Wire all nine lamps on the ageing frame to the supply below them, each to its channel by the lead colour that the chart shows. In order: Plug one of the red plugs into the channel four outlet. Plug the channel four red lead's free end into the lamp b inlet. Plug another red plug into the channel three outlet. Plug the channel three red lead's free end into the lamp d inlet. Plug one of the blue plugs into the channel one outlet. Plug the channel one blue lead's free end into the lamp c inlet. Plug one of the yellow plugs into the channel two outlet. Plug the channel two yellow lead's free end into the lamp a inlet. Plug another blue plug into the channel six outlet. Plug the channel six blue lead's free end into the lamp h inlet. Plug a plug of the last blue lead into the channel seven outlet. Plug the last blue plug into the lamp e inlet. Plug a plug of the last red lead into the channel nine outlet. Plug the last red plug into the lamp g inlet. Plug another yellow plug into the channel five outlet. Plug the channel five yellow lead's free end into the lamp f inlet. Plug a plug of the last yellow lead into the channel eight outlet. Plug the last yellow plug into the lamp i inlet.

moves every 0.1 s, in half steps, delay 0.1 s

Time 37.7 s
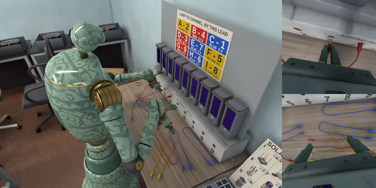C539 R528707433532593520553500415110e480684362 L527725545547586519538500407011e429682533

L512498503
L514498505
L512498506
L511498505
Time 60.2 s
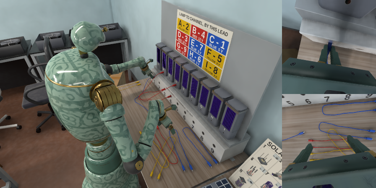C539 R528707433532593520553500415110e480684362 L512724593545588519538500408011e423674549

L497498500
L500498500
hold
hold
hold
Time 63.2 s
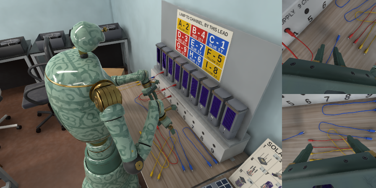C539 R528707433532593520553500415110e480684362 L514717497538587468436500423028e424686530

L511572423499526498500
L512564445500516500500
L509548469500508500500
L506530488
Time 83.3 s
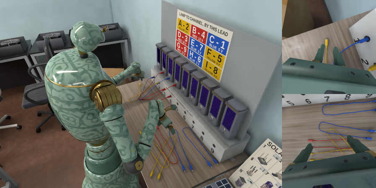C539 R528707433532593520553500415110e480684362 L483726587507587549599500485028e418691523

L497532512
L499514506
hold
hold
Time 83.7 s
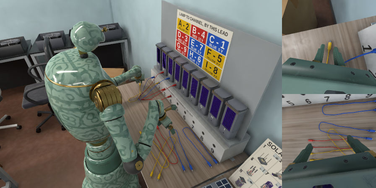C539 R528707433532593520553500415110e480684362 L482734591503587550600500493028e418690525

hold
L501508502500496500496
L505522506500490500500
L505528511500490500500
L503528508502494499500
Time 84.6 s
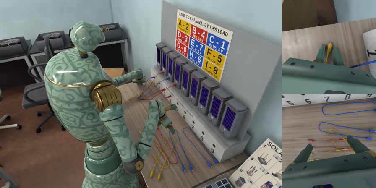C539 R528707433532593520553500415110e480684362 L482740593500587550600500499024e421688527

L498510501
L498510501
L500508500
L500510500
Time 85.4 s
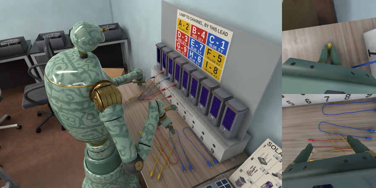C539 R527707432532593520553500415110e480684362 L482741593501586551600500499011e421688527

L500506503498500501494
L501506502498500501494
L500506503500500500494
hold
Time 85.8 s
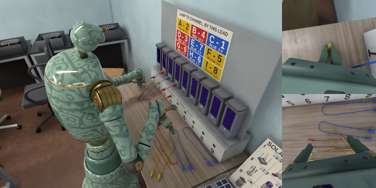C539 R527707433532593520553500415110e480684362 L482741593500586550600501499011e421688527

hold
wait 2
L500492503
L501476502500502500500
L504448499500510500500
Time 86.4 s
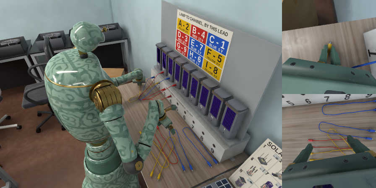C539 R528707433532593520553500415110e480684362 L482741593500586550600500499011e421688527

L508426497500522500500
L515418497500540500500
L525418497500554500500e479500522
L535422494500564500500e484492536
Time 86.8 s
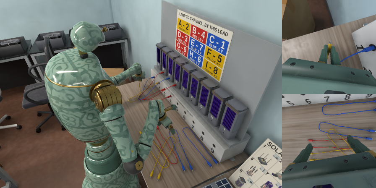C539 R528707433532593520553500415110e480684362 L485725592512586549597500476011e418689528

L544428493500568500500
L557434493500570500500
L564440496500570500500
L570448501500568500500
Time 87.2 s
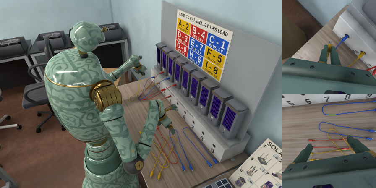C539 R528707433532593520553500415110e480684362 L496710591533586538574501433011e419685537

L572456507499562498500
L571464516499548498500
L565476518500532500500
L549486514502516499500
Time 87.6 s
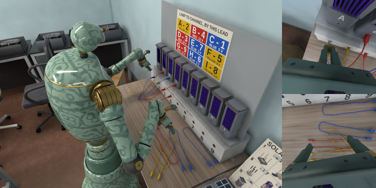C539 R528707433532593520553500415110e480684362 L511702593545587521542500409011e428674546

L531494509
L514498505
L504498502
hold
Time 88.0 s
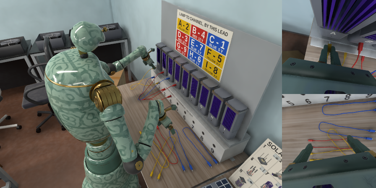C539 R528707433532593520553500415110e480684362 L517701595546586520538500408011e431671547

hold
L507498503500500503500
L512496506498500504500
L515496507
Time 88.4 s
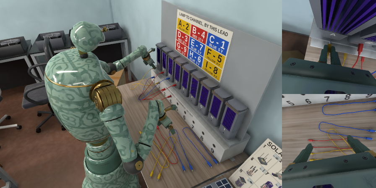C539 R528707433532593520553500415110e480684362 L518701595545587519538501408011e432670547

L514498505
L511498505
L511498505500500500500
L515500507
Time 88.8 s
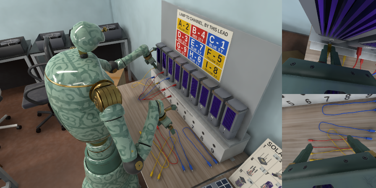C539 R527707433532593520553500415110e480684362 L520700596545588518538500407011e436667548

L515500507
L517500507
L519500509
L516500508
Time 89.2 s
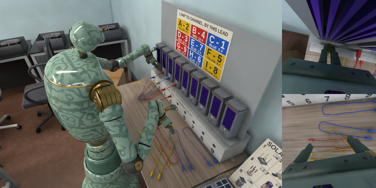C539 R527707433532593520553500415110e480684362 L522700597544588518538500407011e438664548

hold
hold
hold
L504500502
L497500500
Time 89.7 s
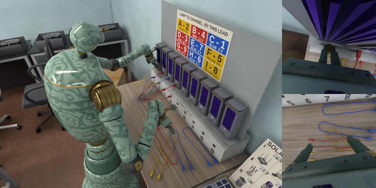C539 R527707432532593520553500415110e480684362 L522700597543588518538500407011e439663549

L496500498
hold
L497500500
hold
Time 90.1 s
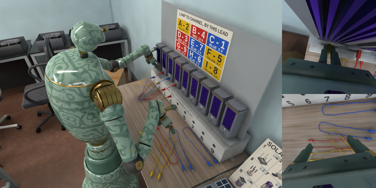C539 R528707433532593520553500415110e480684362 L522700597545587519538500408011e437665548

R502500499500502500460 L497500500500500500517
R510504490500510500460
R523508481500522497460 L496498498
R544516468502540496460 L490494497
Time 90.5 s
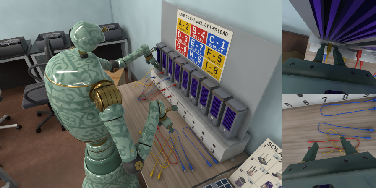C539 R530708431534592518546500411062e480684362 L522701597545587519538500408028e437665548

R562522455502556496465 L480486492
R570526447501566494500 L458478483498500501500
R574528442500570493500 L437474471
R573528440498572494500 L415482458500496503500
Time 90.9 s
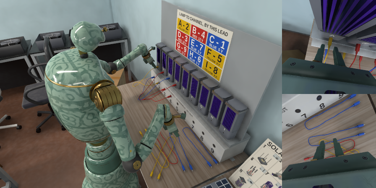C539 R543713422541591504508500400027e478686365 L515697594545587519538500408028e433669548

R569528438498572494500 L401496445498494504500
R561528431497572492500 L397508436496492505500
R556528427497572492500 L397518429496492508500
R561526434496570495500e536504546 L401524424496492508500
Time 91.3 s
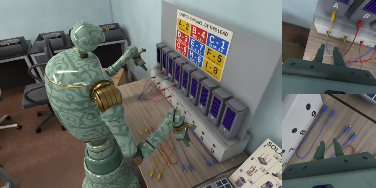C539 R559720406539589478450500413027e481690377 L492697580541589520543501410028e415685539

R571526444496570495500e556494553 L405528420496492508500
R579524455494570495500e573484563 L404530419496492508500
R580524464494564495500 L401528421496492508500
R565532470495550496500 L402524425495490506500
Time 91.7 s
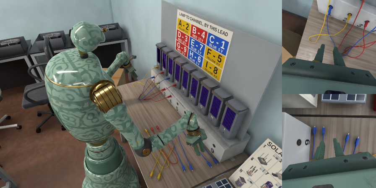C539 R575726395524587458414499449027e496687389 L471703563536591521548501413028e398694525

R547538473498534497500 L411522431495492506500
R528534480499516498500 L430516447495494506500
R511526487500504497500 L453512465
R504514495 L477508482
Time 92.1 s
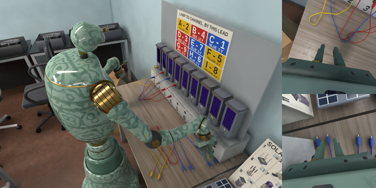C539 R581733391518587453407499463027e503683393 L457706552533592520552500415028e387696516

hold
R500500500500500500500
R500500500
hold
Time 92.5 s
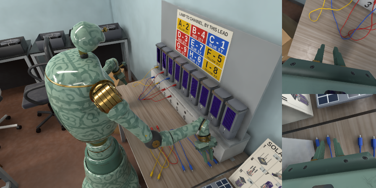C539 R582735391518587453407500463027e503682392 L456706551532593520552500415028e384696514

R500498500500500500497
R502504503
R506510505
R506514501
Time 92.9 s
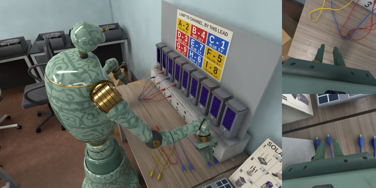C539 R582736392518587453407500463024e504682393 L456706551532593520552500415028e384696514

R502518496
R501522494
R501522494
hold
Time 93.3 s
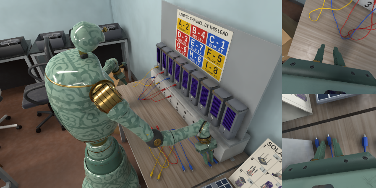C539 R583740391518587453407500463024e505681393 L456706551532593520552500415028e384696514

R500498500
R500500500
R500508500
R500510500
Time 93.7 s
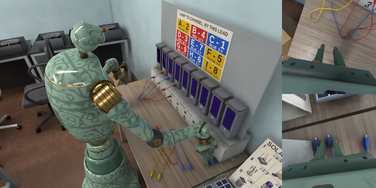C539 R583741390518587453407500463024e505681393 L456706551532593520552500415028e385696514

R500508500
R499510498
hold
hold
R499508498500500500485
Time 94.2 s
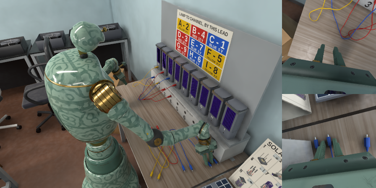C539 R583741390519586453407500463024e506681393 L456707551532593520552500415028e384696514

L500498500
hold
hold
R502508499501500502494
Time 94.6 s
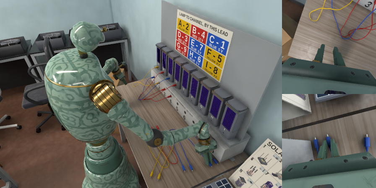C539 R583741391519586453407500463011e505681393 L455706551532593520552500415028e384696514

R502508499501500502494
R500508497502500499495
hold
hold
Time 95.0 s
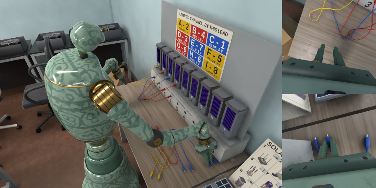C539 R583741391519587453407500463011e505681393 L455706551532593520552500415028e384696514

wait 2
R499490498
R496472501500496500500
R479444512500486500500
R455428530500474500500 L497500500500498500500
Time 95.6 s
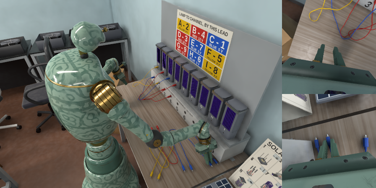C539 R582737391520587454408500461011e502684391 L456706551532593520552500415028e385696514

R426426544498458501500e424540476
R406436558498446501500e411538473 L500500500
R405450576498440501500e419530477
R413464595500436503500e438520483
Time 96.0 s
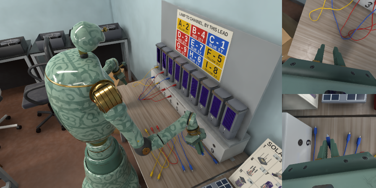C539 R566722402535586464427501432011e484692385 L456706551532593520553500415028e384696513

R428480612500436503500e463512490
R440492625500436503500e484504499
R446500633500434500500e501500504
R451500637500434500500e514498509
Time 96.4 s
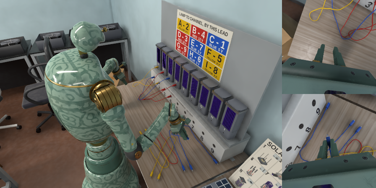C539 R551718426547586482466499406011e479693385 L456706551532593520553500415028e385696513

R466500638501434502500e534494520
R484500638501434502500e551486530
R506500634501438502500
R526504624503444500500
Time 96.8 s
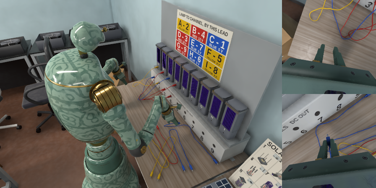C539 R545718452550586503507499400011e485692389 L456706551532593520553500415028e385696513

R539514595503460500500
R543524563503476500500
R533526533
R521522512
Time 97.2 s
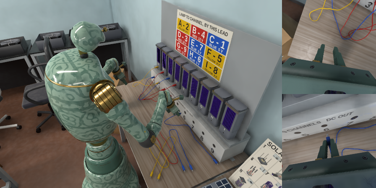C539 R552722472546587517536499407011e497687398 L456707551532593520553500415028e385696513

R508512504
R503502500
hold
hold
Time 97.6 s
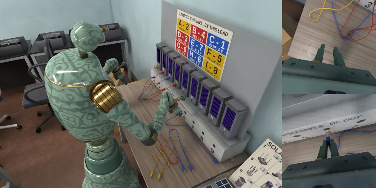C539 R555725474546587519538500407011e498686399 L456706551532593520553500415028e385696513

R506498501500500503500
R511496502498500504500
R512498503498500504500
R512500503
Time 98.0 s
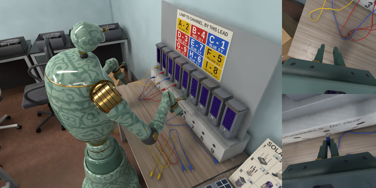C539 R556724474545588518538500407011e499686400 L456706551532593520553500415028e385696513

R512498506
R512498506
R512500506
R515500507
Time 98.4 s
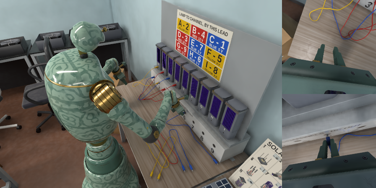C539 R559724475544588518537500407011e501685402 L456706551532593520553500415028e385696513

R517500507
R519500506
R517500507
hold
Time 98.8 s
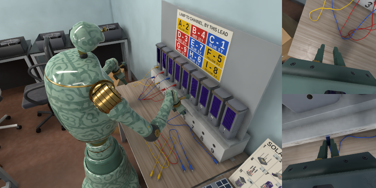C539 R560724476543589517537500407011e502684404 L455706551532593520553500415028e384696513

hold
hold
R503500500
R499500498
R496500498
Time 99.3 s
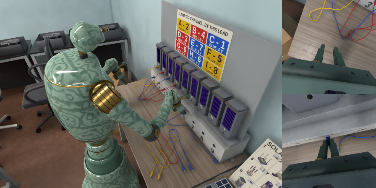C539 R560724476544588518537500407011e501684403 L456707551532593520553500415028e385696513

hold
hold
R499498498
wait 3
R499498498
hold
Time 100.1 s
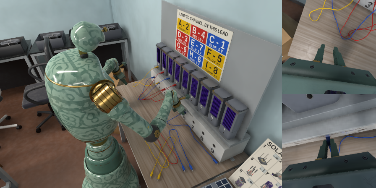C539 R560724476544588518538500407011e501684403 L456707551532593520553500415028e385696513

hold
hold
R499498498500500500517
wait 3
R497498500
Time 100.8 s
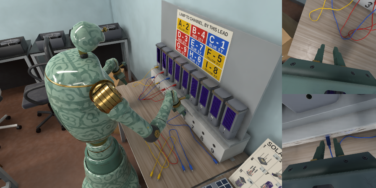C539 R560724476544588518538500407028e501684403 L456707551532593520553500415028e385696513

R488494497
R476486488500502500500
R458478473499506498500
R447474457500512497540
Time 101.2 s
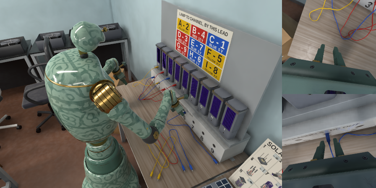C539 R555721473545588517536500407028e498686400 L456707551532593520553500415028e385696513

R446482428502524496540
R454494402501538494540
R470504383500550493518e437520440
R487510376500556490500e442514443
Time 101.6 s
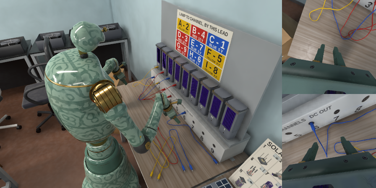C539 R546719457550586509517501401082e489691391 L456706551532593520553500415028e384696513

R512514373497558490500e454508454
R532516373496558491500e470502465
R543514375496558491500e481498474
R550514375495558489500e491498484
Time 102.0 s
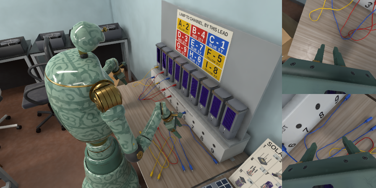C539 R551722427555582483470500405081e479692379 L456706551532593520553500415028e384696513

R559514381493558490500e506498498
R569514391493556490500e525496511
R582514401493554490500e546492526
R585518416493550493500e561486533
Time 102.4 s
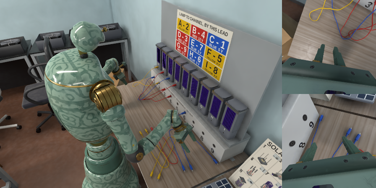C539 R566726404548577458434500425081e484691381 L456707551532593520553500415028e384696513

R576528438494538495500e562480527
R560534457496524495500e552478517
R537530476498512497500
R519522489
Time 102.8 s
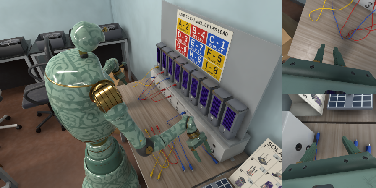C539 R578732394540574447420500440081e493688385 L456706551532593520553500415028e385696513

R508512497
hold
R500500500
hold
R504502499
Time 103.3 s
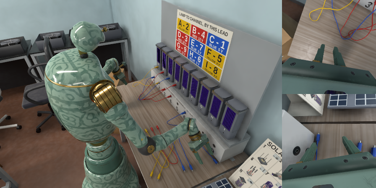C539 R579734394540574446420500440081e495687386 L456706551532593520553500415028e384696513

R516510495
R526516496
R520520498
R511522502
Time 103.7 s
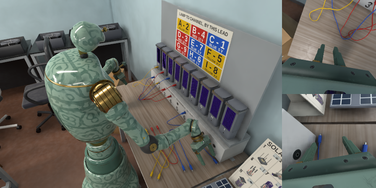C539 R584737393540574446420500440081e499685388 L456707551532593520553500415028e384696513

R504520502
R498516501502498499488
R494510495
R492502486500500500485
